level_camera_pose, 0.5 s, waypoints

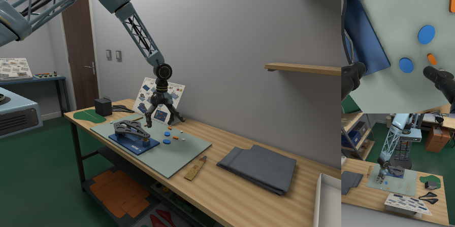R -37 392 879, -1 100 0, 91 1 42, 92, tips 0 -64 176, 30 125 157, 0 51 178, -30 121 160. Base. Camera 514, 1 36 93, 100 -4 0
R491598470499600500591501542092t500500500i500500500m500500500r500500500 B500500500

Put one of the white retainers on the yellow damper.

R502601470500600500591500542056t500517498m500478482r500504497
